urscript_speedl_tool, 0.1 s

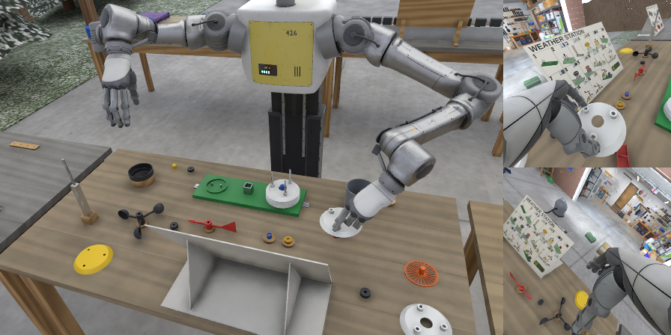R -358 433 882, 0 100 0, -7 0 -100, 104, tips 9 -10 133, 25 112 135, 6 113 135, -11 113 131. L 209 707 704, -24 92 30, 76 -1 65, 48, tips 11 -7 134, 17 -95 135, 7 -48 69, -11 -46 61. Base. Camera 847, -4 59 81, 100 7 0

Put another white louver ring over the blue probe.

speedl(in_tool([0.000, 0.000, 0.000, 0.00, 0.00, 0.00]), a=5) # right
rq_move(0) # right
set_thumb([0.000, 0.000, 0.000]) # right
set_index([0.000, 0.000, 0.000]) # right
set_middle([0.000, 0.000, 0.000]) # right
set_ring([0.000, 0.000, 0.000]) # right
speedl(in_tool([0.136, -0.007, 0.027, -0.28, 0.00, 0.67]), a=5) # left
rq_move(174) # left
set_thumb([0.000, 0.000, 0.000]) # left
set_index([0.000, 0.000, 0.000]) # left
set_middle([0.000, 0.000, 0.000]) # left
set_ring([0.000, 0.000, 0.000]) # left
set_base([0.000, 0.000, 0.00])
